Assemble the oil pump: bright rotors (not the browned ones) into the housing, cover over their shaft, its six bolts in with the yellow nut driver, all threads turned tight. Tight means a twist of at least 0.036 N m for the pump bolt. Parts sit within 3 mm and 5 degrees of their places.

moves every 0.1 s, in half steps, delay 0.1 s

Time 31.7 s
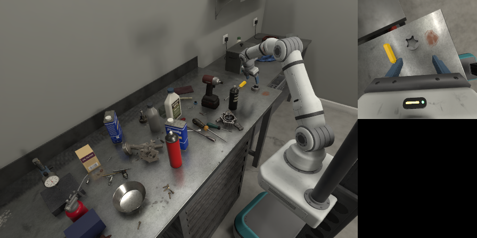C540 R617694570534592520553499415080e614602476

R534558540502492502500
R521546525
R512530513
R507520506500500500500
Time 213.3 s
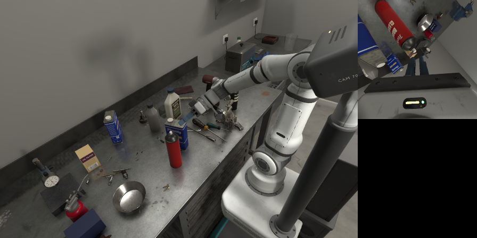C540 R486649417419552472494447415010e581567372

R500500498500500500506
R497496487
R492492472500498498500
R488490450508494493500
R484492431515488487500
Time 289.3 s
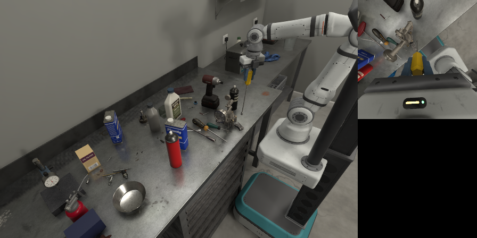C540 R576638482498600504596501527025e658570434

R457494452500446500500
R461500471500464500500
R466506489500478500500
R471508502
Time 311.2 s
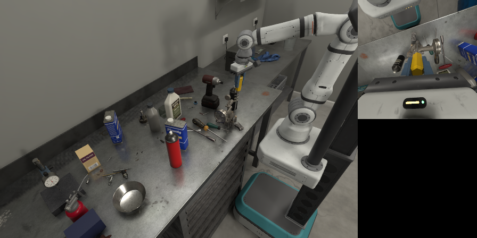C540 R563641475498600502413499451025e650568441

R502500500498628502500
R502500500498628502500
R504500499498628502500
R504500499498628502500
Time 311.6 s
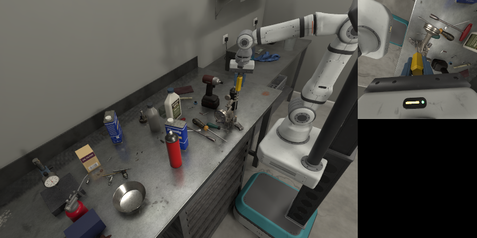C540 R563641475497600501407496537025e651568441

R505500497498628502500
R500498500496620499500
R498492502497580497500
R502488498498526498500
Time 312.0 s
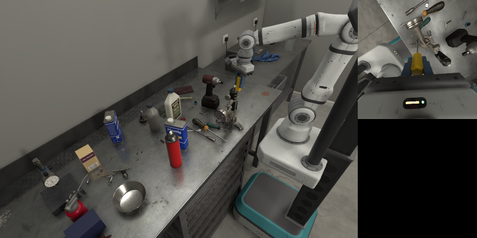C540 R563641475495600503468496595025e652568441

R503490497501456496500
R503496503500404498500
R497500503501378496500
R498500500503374497500
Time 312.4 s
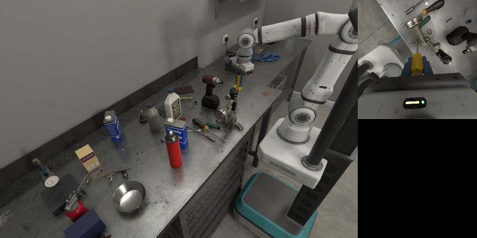C540 R563640475497600502443497582025e651568441

R498498498503372497500
R506498499502372498500
R506500501502372498500
R500500498503374497500
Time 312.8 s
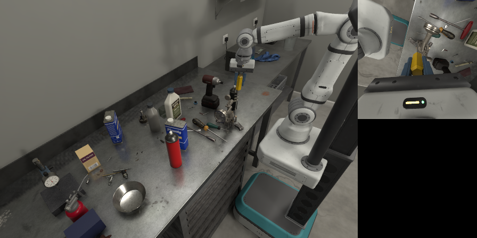C540 R563640475498600502402497519025e651568441

R497498497503372495500
R496500499503372495500
R502500500503372497500
R504500501503372497500
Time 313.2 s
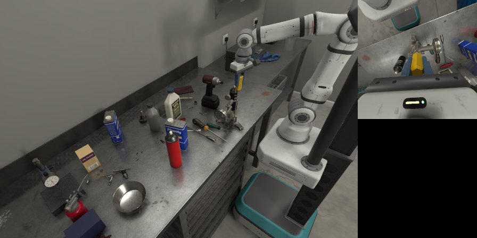C540 R563640475499600502431501428025e651568441

R502498500503372497500
R502498500503372497500
R500498500503372497500
R500500500503372497500
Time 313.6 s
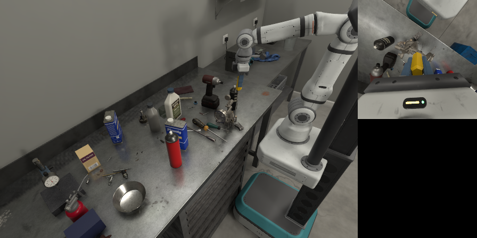C540 R564640475499600503502503400025e651568441

R500500500503372497500
R500500500503372497500
R500498500503372497500
R500500500503372497500
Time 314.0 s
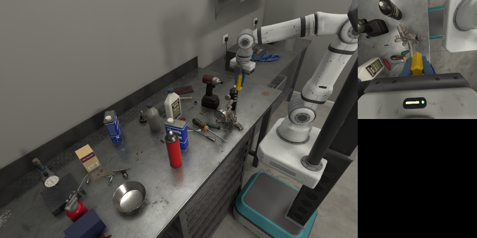C540 R564640475499600504579503438025e652568441

R498500500503372497500
R504500501502372498500
R504500501502372498500
R498502500503380497500
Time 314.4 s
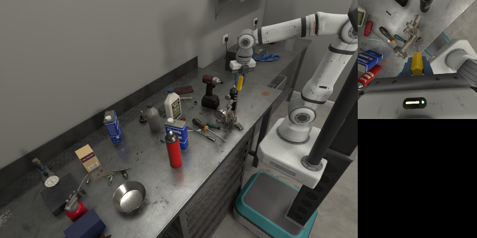C540 R564640475497600504597502522025e652568441

R494502499503422497500
R497502497502466498500
hold
hold
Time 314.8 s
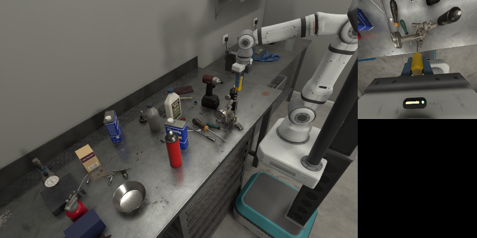C540 R563641475497600504570499572025e652568441

hold
hold
hold
R498498502
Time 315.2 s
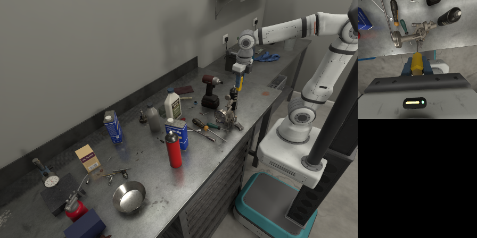C540 R563641474497600504569499572025e653568441

R495498503
R495498503
hold
hold
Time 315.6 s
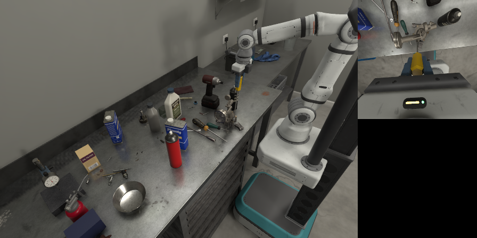C540 R563641475497600504570499572025e652568441

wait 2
R500500502
hold
R497502503
R495500503
R495500505
R495502505
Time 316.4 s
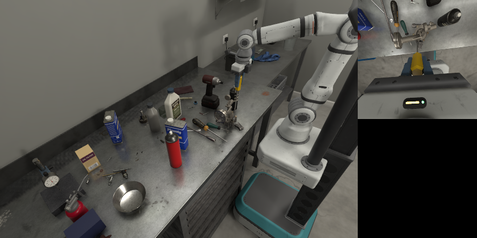C540 R562641476497600504570499572025e651568441

R501502504500502502500
R504504501
R504502499502500502500
hold
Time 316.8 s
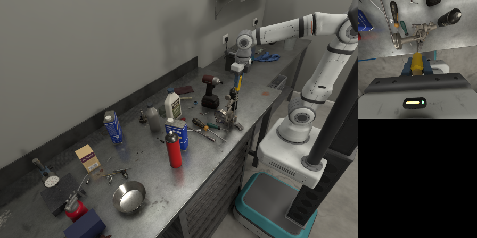C540 R562641476497600503570500571025e651568441

hold
hold
R500500498500550502500
R500500500497598503500
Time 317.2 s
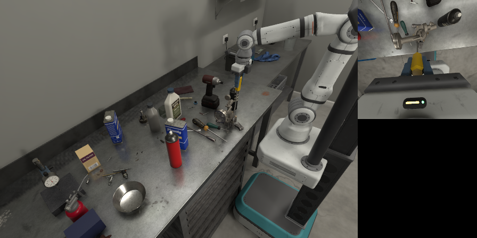C540 R562642476496600504570500572025e651568441

R500498502495626505500
R498498502495628505500
R498498502495628505500
R501500496496628507500
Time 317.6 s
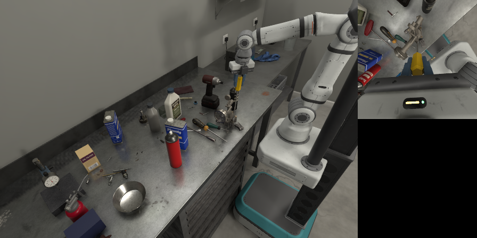C540 R563642476497600504600503503025e651568441

R498500498496628507500
R498498500496628507500
R495498503494628507500
R500500500496628509500
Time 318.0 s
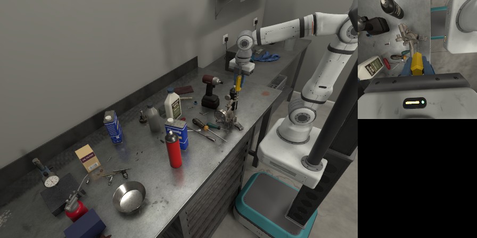C540 R563642476498600504566504425025e650568441

R496500499498628508500
R498498500498628508500
R497498503496628507500
R501498504496628507500
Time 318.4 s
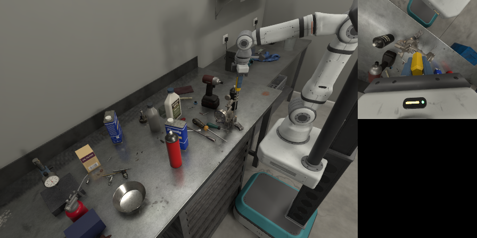C540 R562642476498600503483503402025e650568441

R498498498499628506500
R499500496499628506500
R498500502497628505500
R500500502496628507500
